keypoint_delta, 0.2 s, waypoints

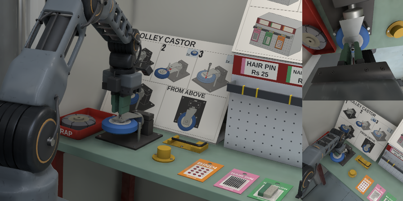R -57 419 1325, 0 100 1, 85 0 -52, 12. Camera 1342, 2 28 96, 100 -6 0

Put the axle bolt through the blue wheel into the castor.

R500505500510500494490500506
